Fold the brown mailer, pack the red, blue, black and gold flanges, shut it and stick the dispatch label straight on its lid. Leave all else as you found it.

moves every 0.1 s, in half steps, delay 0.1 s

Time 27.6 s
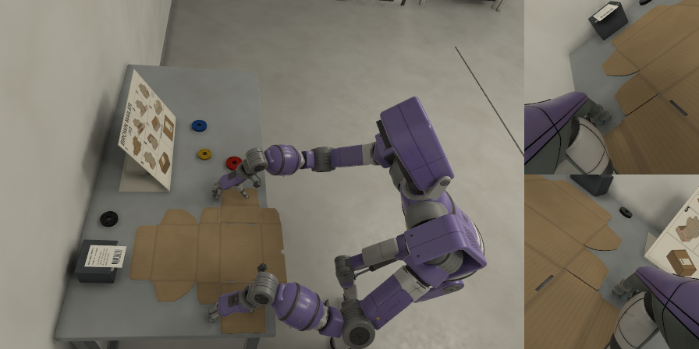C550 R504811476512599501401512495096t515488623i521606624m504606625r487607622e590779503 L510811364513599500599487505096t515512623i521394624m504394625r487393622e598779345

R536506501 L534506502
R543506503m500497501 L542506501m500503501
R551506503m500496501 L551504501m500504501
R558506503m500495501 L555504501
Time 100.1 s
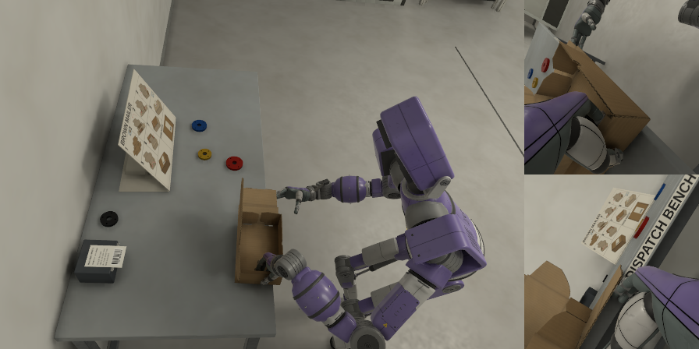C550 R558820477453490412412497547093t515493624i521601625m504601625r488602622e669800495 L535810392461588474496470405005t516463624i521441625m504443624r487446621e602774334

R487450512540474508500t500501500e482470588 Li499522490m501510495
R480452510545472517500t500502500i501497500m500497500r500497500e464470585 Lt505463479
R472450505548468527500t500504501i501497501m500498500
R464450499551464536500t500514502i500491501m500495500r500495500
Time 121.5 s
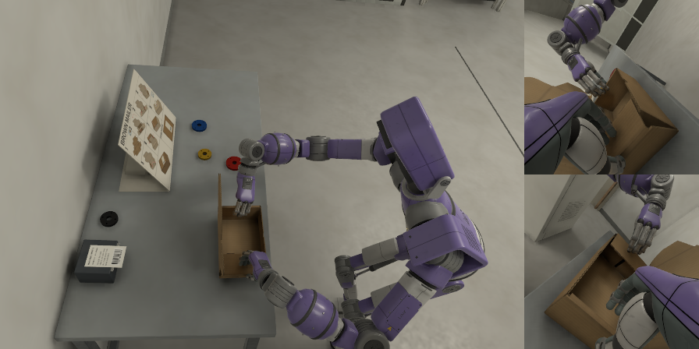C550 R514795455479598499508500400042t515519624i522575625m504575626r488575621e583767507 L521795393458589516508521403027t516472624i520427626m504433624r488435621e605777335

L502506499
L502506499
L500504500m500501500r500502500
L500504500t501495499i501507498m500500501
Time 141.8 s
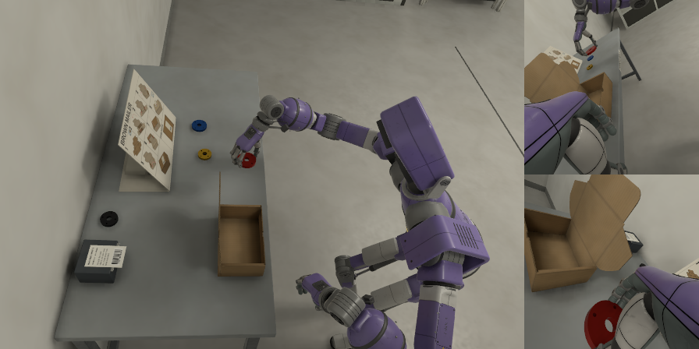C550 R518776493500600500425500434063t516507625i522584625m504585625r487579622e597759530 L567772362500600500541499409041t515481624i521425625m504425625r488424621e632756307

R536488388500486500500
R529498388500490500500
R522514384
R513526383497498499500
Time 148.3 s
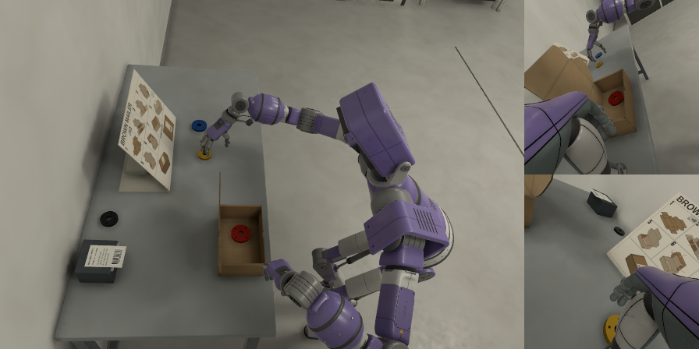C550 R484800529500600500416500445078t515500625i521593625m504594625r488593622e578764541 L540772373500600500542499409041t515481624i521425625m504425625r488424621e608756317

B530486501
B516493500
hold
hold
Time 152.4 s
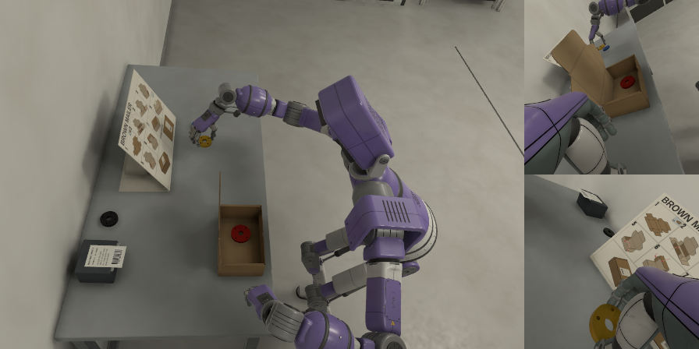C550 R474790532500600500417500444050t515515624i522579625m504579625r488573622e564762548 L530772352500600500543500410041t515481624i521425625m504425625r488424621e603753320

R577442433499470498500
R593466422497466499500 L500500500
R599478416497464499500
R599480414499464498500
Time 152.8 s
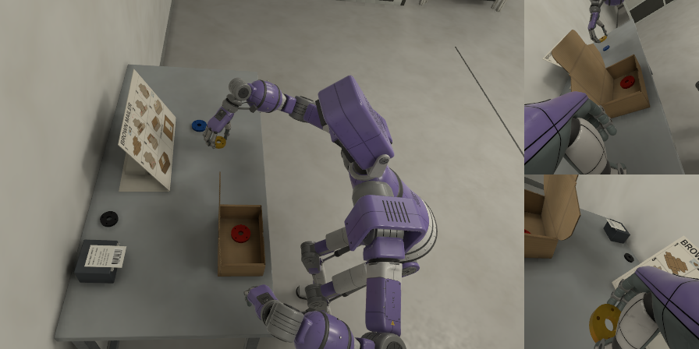C550 R491779517499600500431500428050t515515624i522579625m504579625r488573622e570760553 L530772352500600500543500410041t515481624i521425625m504425625r488424621e603753320

R598480412499462498500e528494516
R597480415497462499500
R592484412497464497500
R585490406499468496500
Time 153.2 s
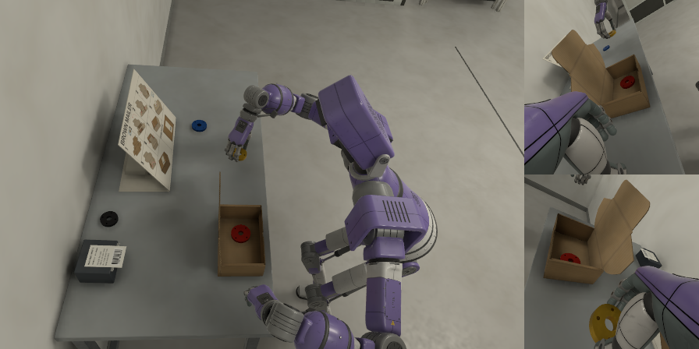C550 R512774499499600501452500412050t515515624i522579625m504579625r488573622e576759557 L530772352500600500543500410041t515481624i521425625m504425625r488424621e603753320

R563502394499488498500
R540514382497510499500
R521522376497522499500t504542486m501482496
R511526375498526501500
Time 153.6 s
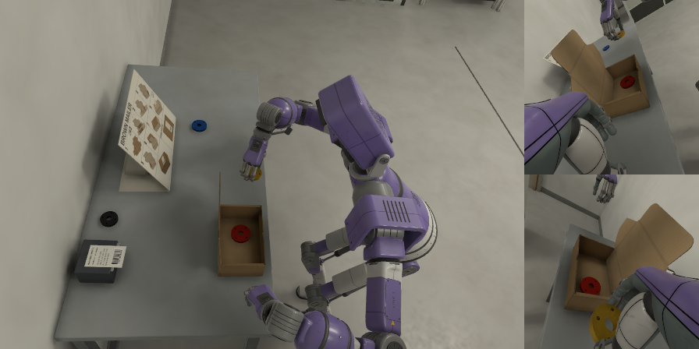C550 R524776476500600501455501410050t515515624i522579625m504579625r488573622e571763552 L530772352500600500543500410041t515481624i521425625m504425625r488424621e603753320

R506530374498528501500
R502530374498528501500
R488526384498526501500
R472522398498524501500
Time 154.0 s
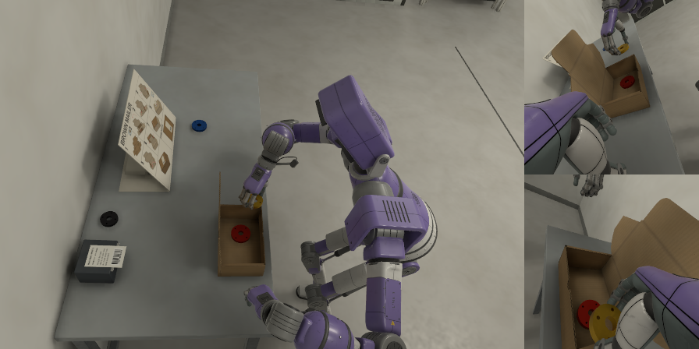C550 R525782450500600500439500421050t516515624i522579625m504580626r488573622e557773533 L530772352500600500543500410041t515481624i521425625m504425625r488424621e603753320

R455514430498518501500
R449506464500510500500
R462502487
hold
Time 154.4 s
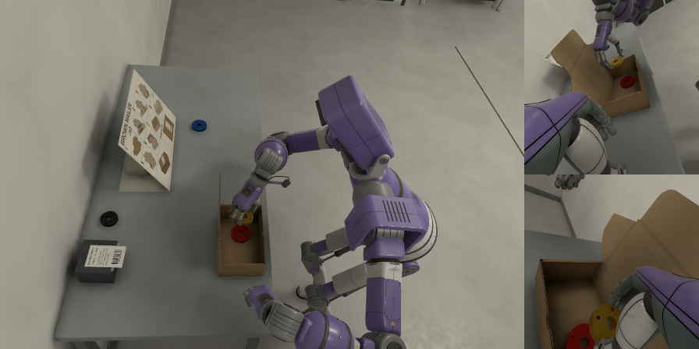C550 R516784437501600500430501429050t516515624i522579625m504580626r488573622e549776517 L530772352500600500543500410041t515481624i521425625m504425625r488424621e603753320

R498500501499500503500
hold
hold
R498532501
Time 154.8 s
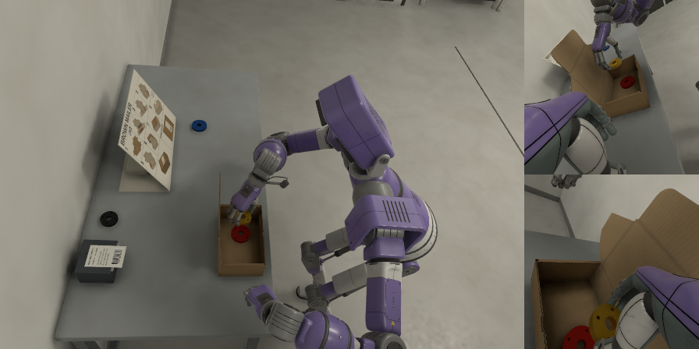C550 R515784437500600500430500429050t516515624i522579625m504580626r488573622e548775516 L530772352500600500543500410041t515481624i521425625m504425625r488424621e603753320

R498566501
R501582502
R500582500
R500570500
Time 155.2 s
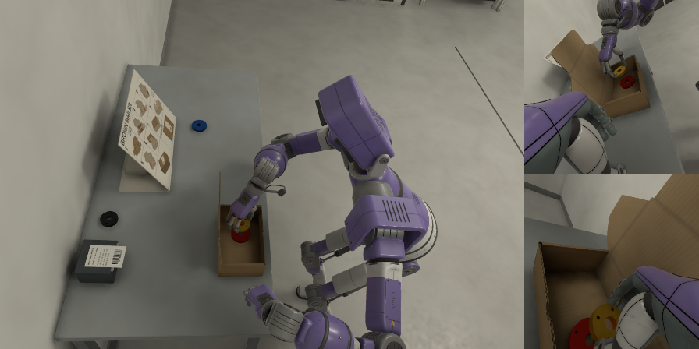C550 R515798437500600500430500429050t516515624i522579625m504580626r488573622e554780518 L530772352500600500543500410041t515481624i521425625m504425625r488424621e603753320

R500558500
R500544500
R500534500t502533491i498480496m501486496
R500518500t500511498i499493499m500495499
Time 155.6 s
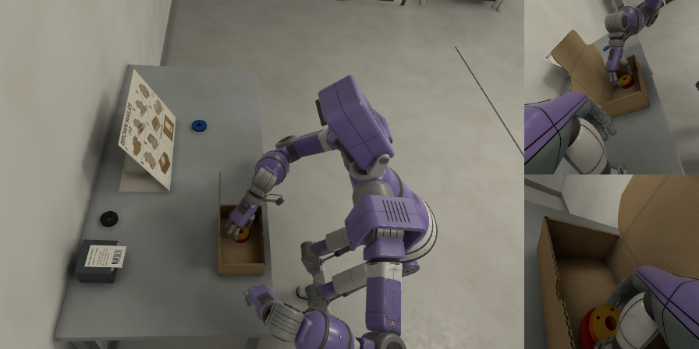C550 R515809437500600500430500429050t516515624i522579625m504580626r488573622e559785520 L530772352500600500543500410041t515481624i521425625m504425625r488424621e603753320

Rt500499500i500501500m500501500r500501500
R501502502t500499500r500502500
Rt500499500i501502500m500503500r500503500
Ri500503500m500503500r500503500
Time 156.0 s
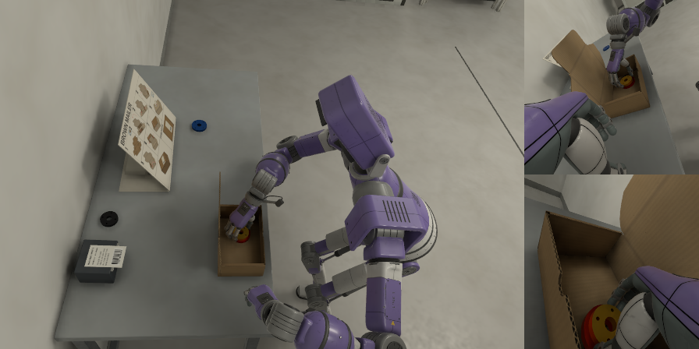C550 R515810437500600500430499429054t516511624i521580625m504580625r488574622e560785520 L530772352500600500543500410041t515481624i521425625m504425625r488424621e603753320

R500496500t500496500i500505500m500506501r500506500
R500462500i500503500m500506500r500507500
R500422500t500499500i499500500m500501500r500505500
R504392499t500502500i499497500m500497500
R512386505t499497500i500503500m500501500r500506500
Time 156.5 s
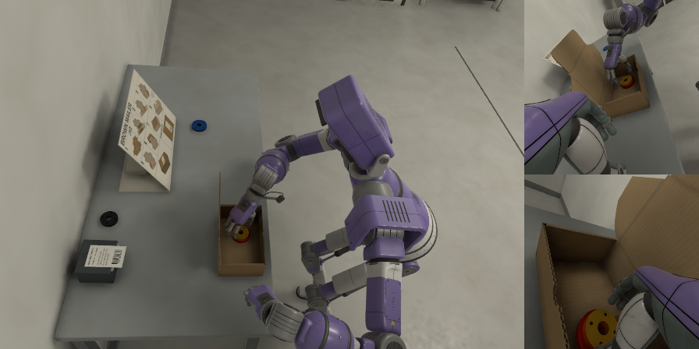C550 R515805437500600500430500429063t516508624i522585625m504586626r488582622e557783519 L530772352500600500543500410041t515481624i521425625m504425625r488424621e603753320

R540408525500494500500t499491500i500510500m500509500r500511500
R563442551501486497500t500486500i500515500m500515500r500515500
R550458585501474497500t500488500i500512500m500513500r500512500
R522462608501462497500r500507500
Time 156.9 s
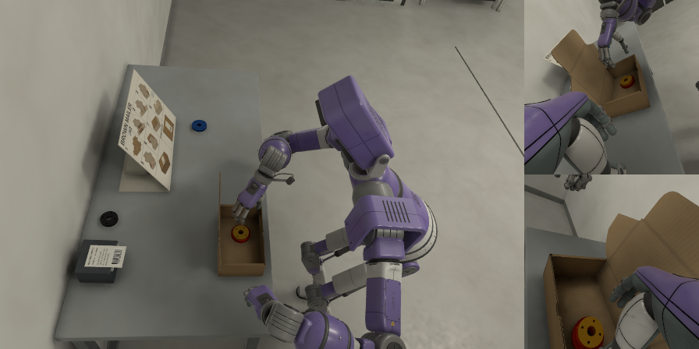C550 R522784442499600500433499426078t515501625i521593626m504593626r488593622e552777522 L530772352500600500543500410041t515481624i521425625m504425625r488424621e603753320

R501462621499460498500
R491464624499464498500
R481474626
R468488624497502499500
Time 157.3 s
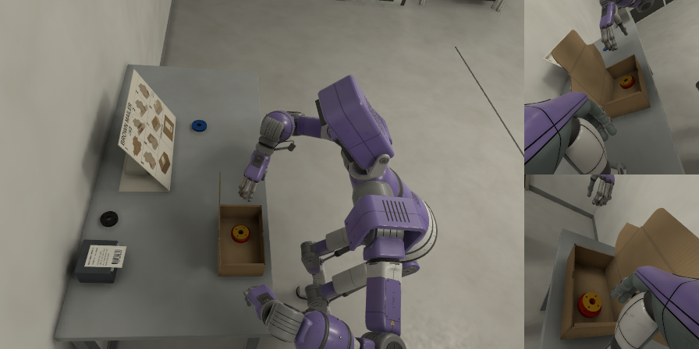C550 R524776466500600500455500411092t515494624i521600625m504600626r487600622e563767543 L530772352500600500543500410041t515481624i521425625m504425625r488424621e603753320

R454506618497530499500
R440518614497552499500
R435526607497560499500
R433528607497562499500e543488522
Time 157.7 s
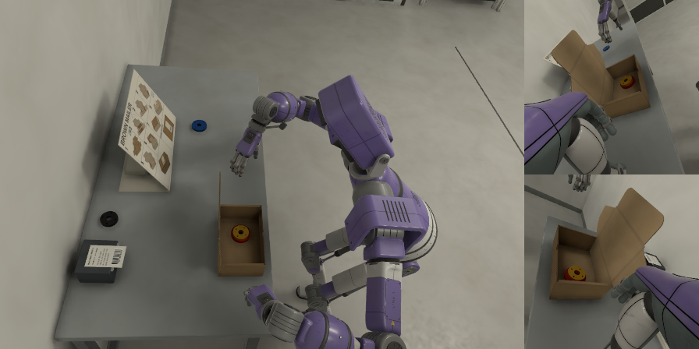C550 R515776491500600497440498420092t515494624i521600625m504600626r487600622e578760557 L530772352500600500543500410041t515481624i521425625m504425625r488424621e603753320

R435530607496562499500e533496512
R433530607496564501500
R433530607498564501500
R435530605497562499500
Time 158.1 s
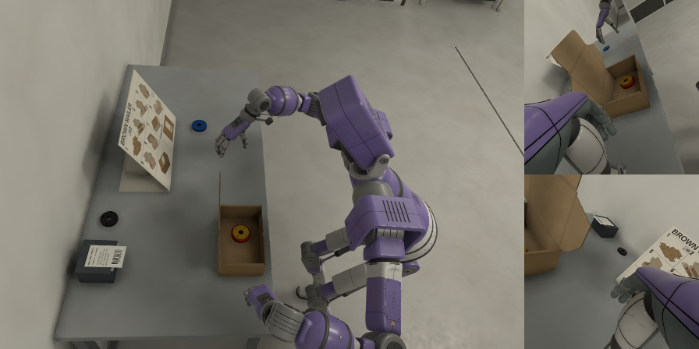C550 R501782514499600494411497455092t515494624i521600626m504600626r488600622e585758560 L530772352500600500543500410041t515481624i521425625m504425625r488424621e603753320

R433532607497564499500
R432532608498566501500
R432530603498562501500
R433530605496564501500
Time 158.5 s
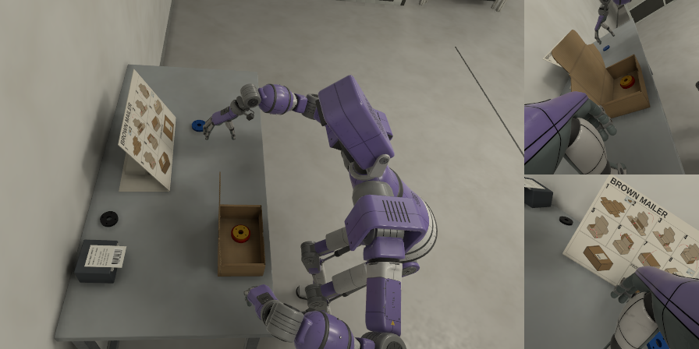C550 R489787533498600492400498493092t515494624i521600626m504600626r488600622e582761558 L530772352500600500543500410041t515481624i521425625m504425625r488424621e603753320

R434530603498562501500
R433530605498564501500
R437528598498560501500
R441526590498556501500
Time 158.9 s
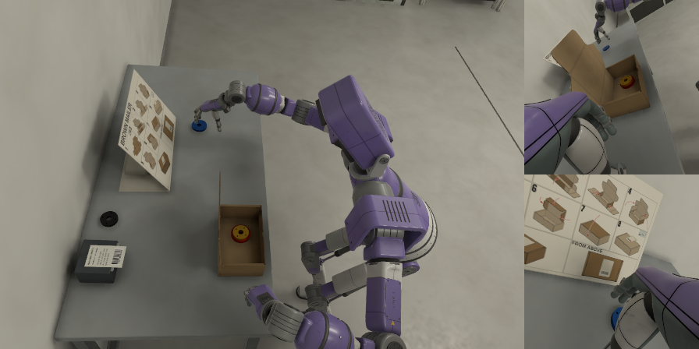C550 R473794559494599490410499543092t515494624i521600626m504600626r488600622e571763552 L530772352500600500543500410041t515481624i521425625m504425625r488424621e603753320

R450522575500546500500
R463516556502534499500
R478508530503520501500
hold
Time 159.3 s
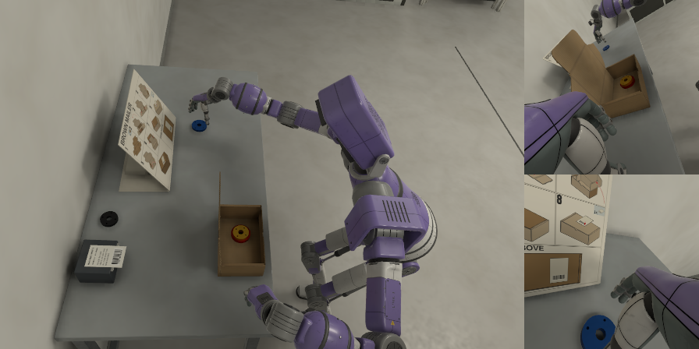C550 R463799575492599490429501570092t515494624i521600626m504600626r488600622e557760543 L530772352500600500543500410041t515481624i521425625m504425625r488424621e603753320

hold
hold
R500526500t500502500i500498500m500498500r500498500
R500550500t500504500i500496500m500496500r500496500
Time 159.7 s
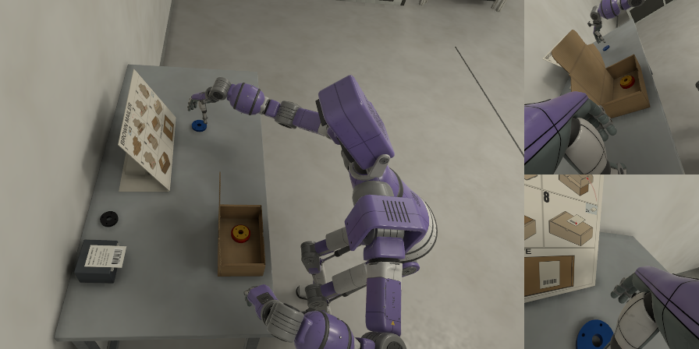C550 R462799576491599491431500573092t515494624i521600626m504600626r488600622e555759542 L530772352500600500543500410041t515481624i521425625m504425625r488424621e603753320

R500558500t500504500i500496500
R502550499t500504501m500499500
R502540499t500515501i500492501m500496500
R502532499t500503500i500497500r500497500
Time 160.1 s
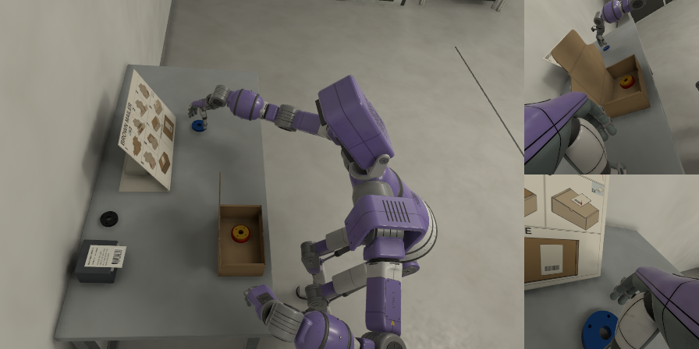C550 R462808576491599491431500573084t515498625i521595626m504597626r488596622e555762540 L530772352500600500543500410041t515481624i521425625m504425625r488424621e603753320

R500518500t500505499i500493500m500491500r500491500
Rt500492499i500492499m500489500r500489500
Ri500490500m500488500r500489500
Ri500490500m500488500r500489500
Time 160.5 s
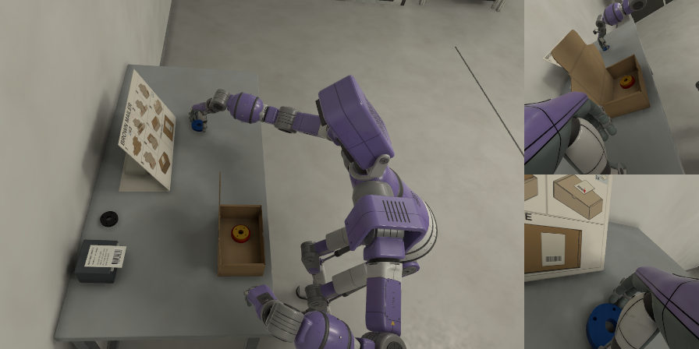C550 R462814576491599492431500573070t515505625i521589626m504591625r488590622e555763540 L530772352500600500543500410041t515481624i521425625m504425625r488424621e603753320

Rt500508500i500498500m500500499r500496500
Rt501523499i500494499m500499499
Rt502540495i499484497m500494499r500499500
R500494500t503544491i499475495m500487498r500499500
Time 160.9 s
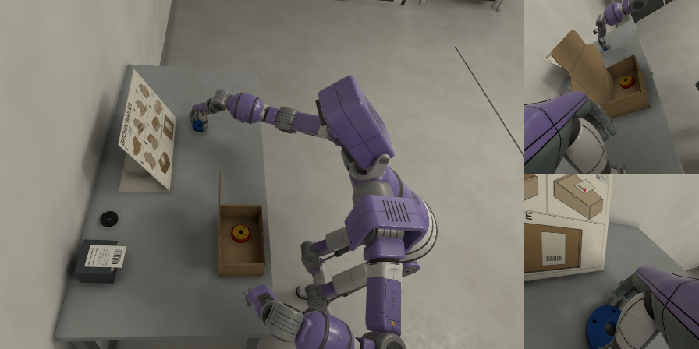C550 R462814576491599492431500573062t515505625i521581626m504583625r488580622e555764540 L530772352500600500543500410041t515481624i521425625m504425625r488424621e603753320

R500464500m501485497
R498426501t503543489i499471493m501482496r500496500
R500394500
R505382494500498500500i499470493m501482496r500493499
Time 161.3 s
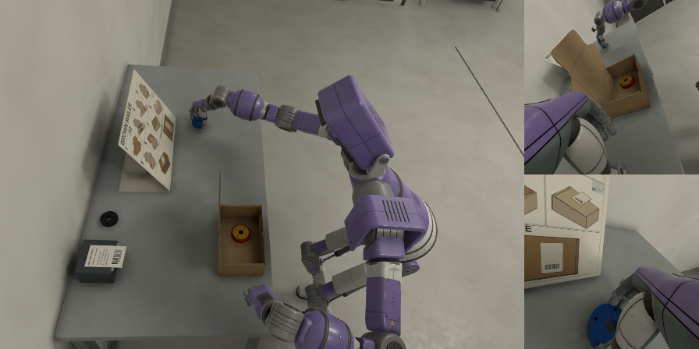C550 R462807576491599492431500573059t516508625i521581625m504583625r488579622e556762541 L530772352500600500543500410041t515481624i521425625m504425625r488424621e603753320

R517392474500486500500r500493499
R532412448502470499500e537492538
R547444422504454499500e560504544
R559470403504442499500t501545489i500473494m501485497e570512543
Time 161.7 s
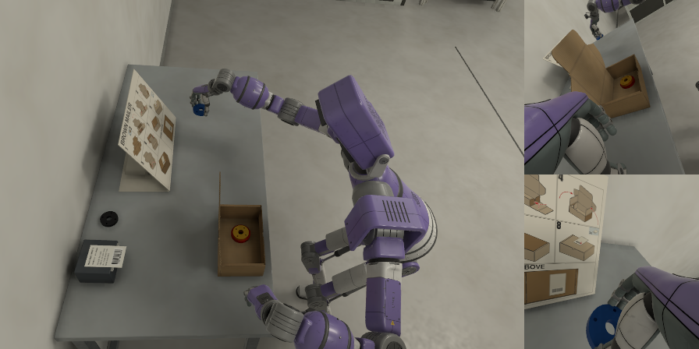C550 R465784571491599492424499565059t516507625i521580625m504581625r487576622e560758547 L530772352500600500543500410041t515481624i521425625m504425625r488424621e603753320

R563486396502438499500
R566490391502436499500
R566488391502436499500t500544490i498474494r501497499
R565488395502436499500
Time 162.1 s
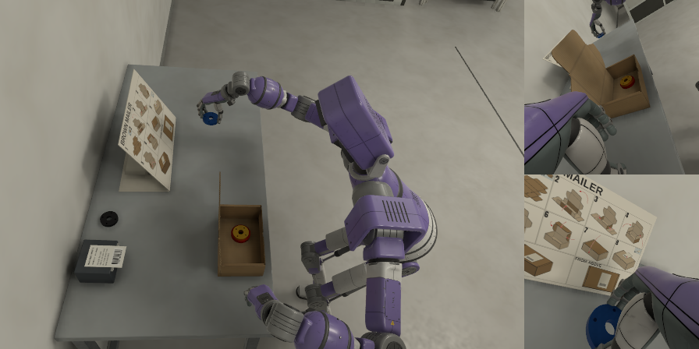C550 R479780550494600493404496528059t516507625i522579625m504582625r487576622e574760555 L530772352500600500543500410041t515481624i521425625m504425625r488424621e603753320

R565490393502436499500
R563490394502438499500t501543491i499475495r501495499
R563490394502438499500
R565488393502436499500
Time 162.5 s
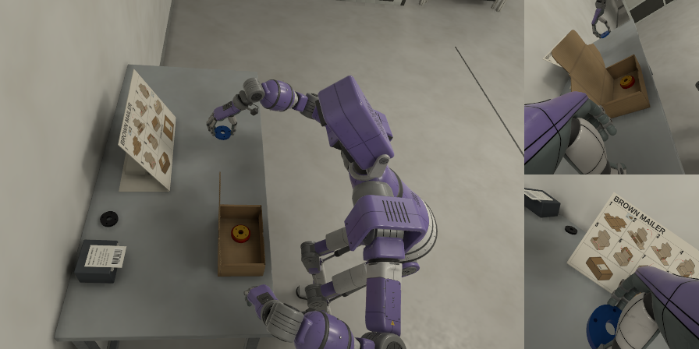C550 R493777527497600494402496482059t515507625i521579625m504582625r487576622e582759559 L530772352500600500543500410041t515481624i521425625m504425625r488424621e603753320

R565488393502436499500
R563488394502438499500
R566488391504436499500
R565488393502438499500
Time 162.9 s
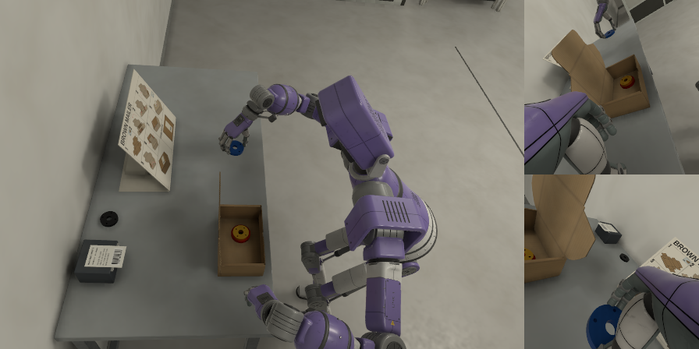C550 R506775505499600497420497441059t515507625i521579626m504582625r488576621e581760558 L530772352500600500543500410041t515481624i521425625m504425625r488424621e603753320

R562488392502438499500t502545489i499474493
R557490389502440499500
R547492384502454499500
R535494380500470500500
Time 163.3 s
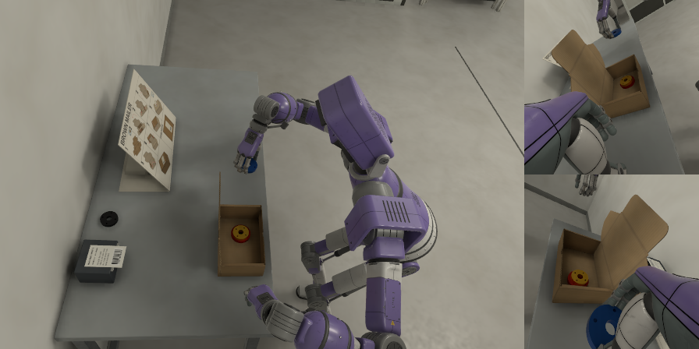C550 R520773483500600500453499412059t515506625i521579625m504581625r488576621e571763552 L530772352500600500543500410041t515481624i521425625m504425625r488424621e603753320

R520496378500486500500
R509498377t502544490i499475494
R506498374e427518395
R504500375
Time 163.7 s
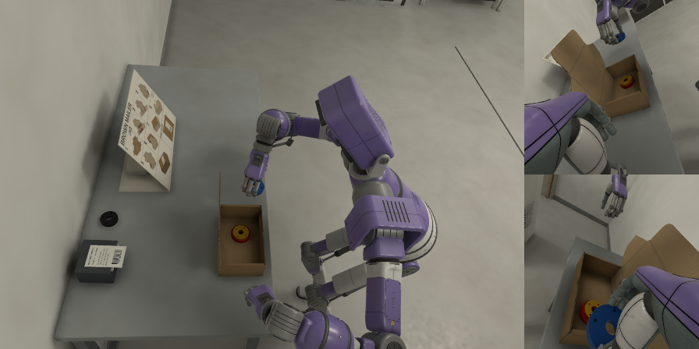C550 R525772461500600501466501406059t515506625i521579625m504581625r488576621e554767535 L530772352500600500543500410041t515481624i521425625m504425625r488424621e603753320

R499506379t502543491i499476495r500496499
R490516383498502501500
R476534398498518501500
R464548419498534501500
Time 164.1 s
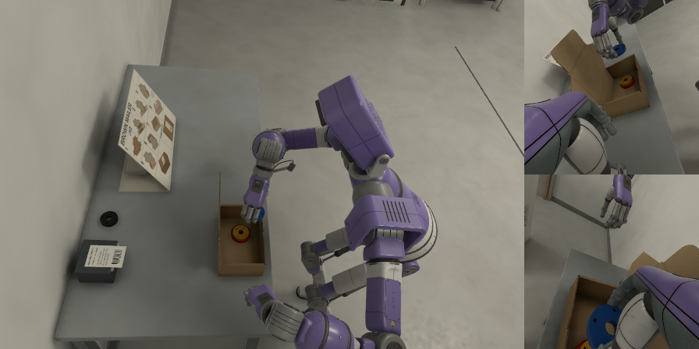C550 R525773431500600501465501406059t515506625i521579625m504581625r487576621e542769512 L530772352500600500543500410041t515481624i521425625m504425625r488424621e603753320

R461550443498536501500
R464544461498528501500
R479526481498516501500
hold
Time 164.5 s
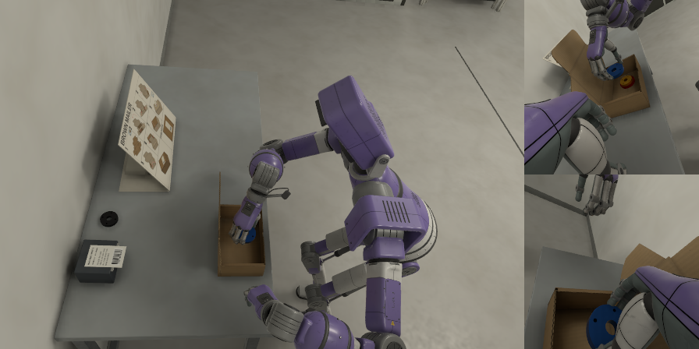C550 R517783418501600501446501416059t515506625i521579625m504581625r487576621e542773501 L530772352500600500543500410041t515481624i521425625m504425625r488424621e603753320

hold
R499500503
hold
hold
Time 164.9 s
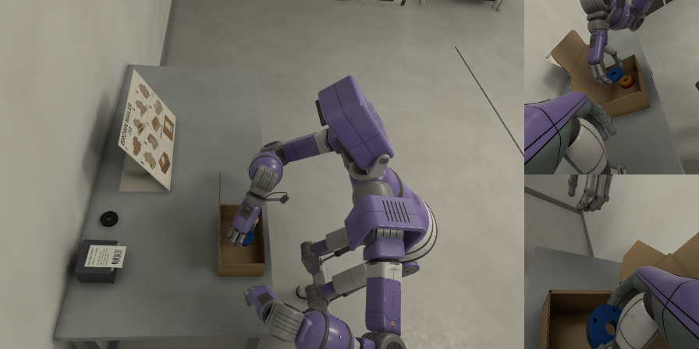C550 R516784417500600500443500418059t515506625i521579625m504581625r487576621e542774500 L530772352500600500543500410041t515481624i521425625m504425625r488424621e603753320

hold
R501500502
hold
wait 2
R498534501
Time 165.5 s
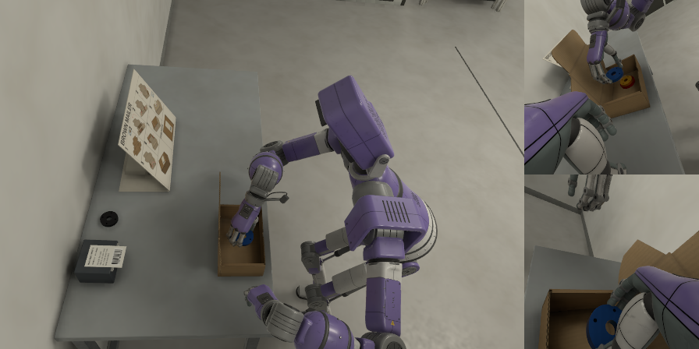C550 R516784417500600500443500418059t515506625i521579625m504581625r487576621e542774501 L530772352500600500543500410041t515481624i521425625m504425625r488424621e603753320

R498570501
R498592501
R498590501
R500580500
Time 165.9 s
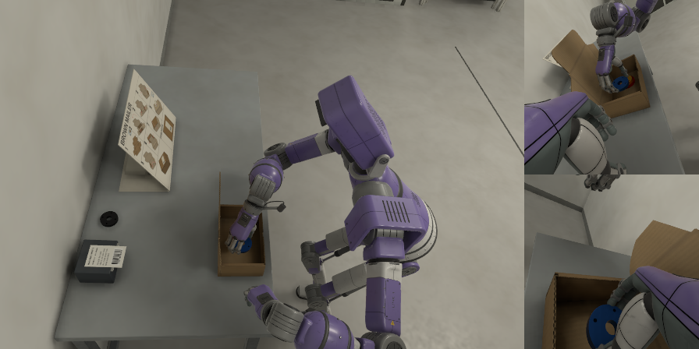C550 R516799417501600500443500418059t515506625i521579625m504581625r487576621e547779503 L530772352500600500543500410041t515481624i521425625m504425625r488424621e603753320

R502564499
R500546500
R500536500t501533495i499481497m500489498r501497500
R500520500t500511500i500494500m500496500r500499500
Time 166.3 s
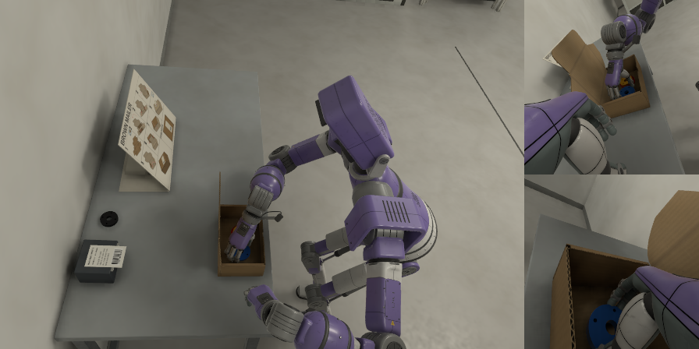C550 R516812417500600500443500418059t515506625i521579625m504581625r487576621e553785505 L530772352500600500543500410041t515481624i521425625m504425625r488424621e603753320

Rt500499500i500501500m500501500r500501500
Rt500499500i500501500
Rt500499500i500502500m500502500r500502500
Rt500499500i500502500m500502500r500503500
R501496502t500497500i500506500m500505500r500507500
R501464502t500501500i499507500m500506500r500509500
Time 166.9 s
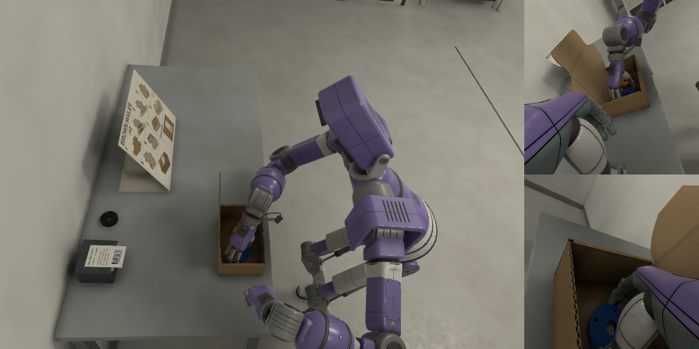C550 R516813417500600500443500418065t515503625i522582625m504584625r487579621e553785505 L530772352500600500543500410041t515481624i521425625m504425625r488424621e603753320

R500424500t500503500i499505500m500504500
R501392497t500504500i500501500m500499500
R508384498500502500500t500497500i500505500m500504500r500507500
R535398497500514500500t500493500i500508500m500507500r500509500
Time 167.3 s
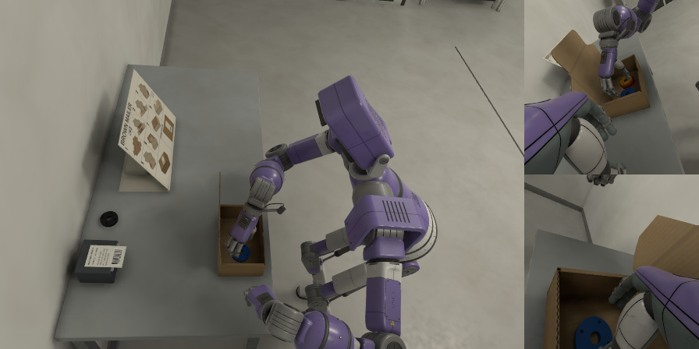C550 R516796417500600500443500418068t515505625i521588626m504588625r487587621e549781503 L530772352500600500543500410041t515481624i521425625m504425625r488424621e603753320

R560418504502524499500i500507500e469464483
R552426538502520499500t500497500e471454520
R525428578500510500500e478452555
R506426599e483440585
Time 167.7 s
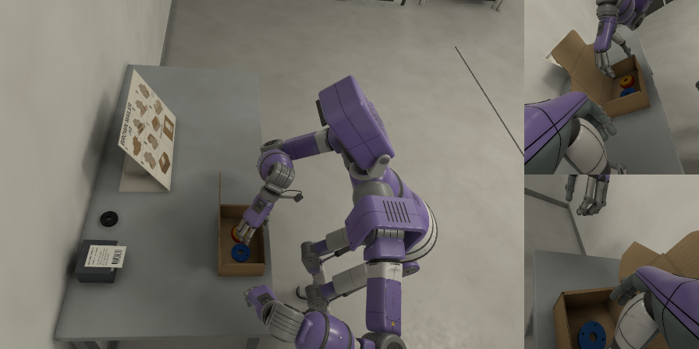C550 R526778422499600500433499426082t515498625i521595626m504595625r487596622e542773502 L530772352500600500543500410041t515481624i521425625m504425625r488424621e603753320

R499426601e489420602
R497424602501500497500e501418601
R495424604e515432594
R495426602e528432594
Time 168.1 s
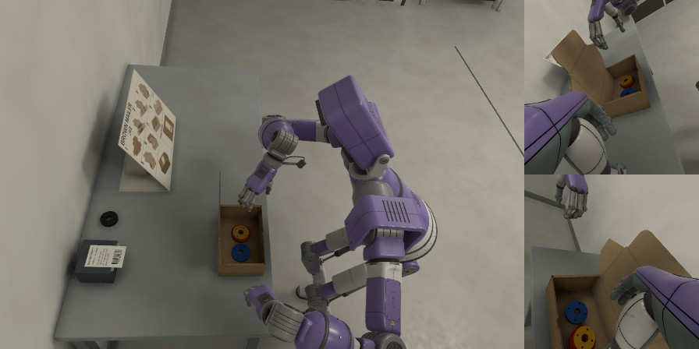C550 R526762444499600500432499426082t515498625i521595626m504595625r487596621e540758522 L530772352500600500543500410041t515481624i521425625m504425625r488424621e603753320

R493430603e538436593
R485442610
R474456615
R464476618
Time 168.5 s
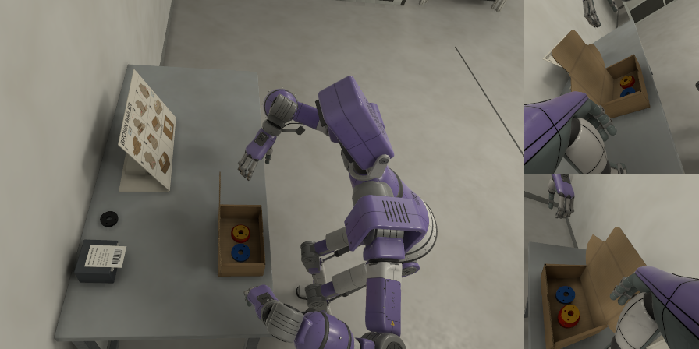C550 R523749466500600499433499426082t515498625i521595626m504595625r487596621e548747541 L530772352500600500543500410041t515481624i521425625m504425625r488424621e603753320

R459490620
R459498614
R461500603
R468502584
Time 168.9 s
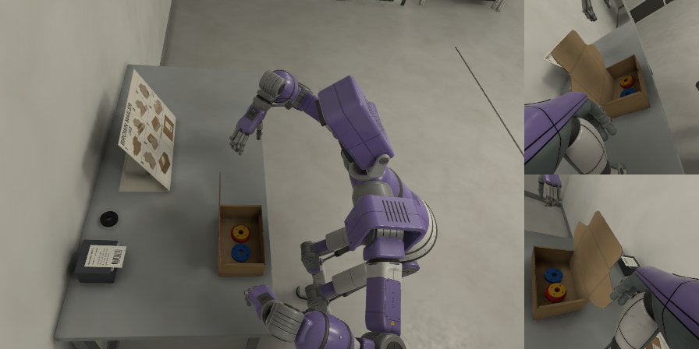C550 R515747490500600499433500426082t515498625i521595626m504595625r487596621e563745555 L530772352500600500543500410041t515481624i521425625m504425625r488424621e603753320

R476502562
R488500533
R495500512
hold
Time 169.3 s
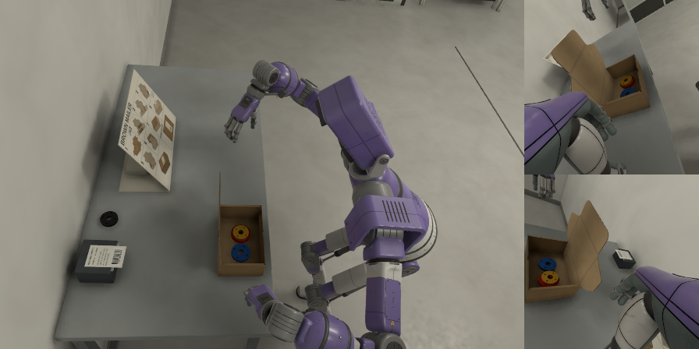C550 R511747501500600499433500426082t515498625i521595626m504595625r487596621e570744559 L530772352500600500543500410041t515481624i521425625m504425625r488424621e603753320

hold
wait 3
R501498497
hold
hold
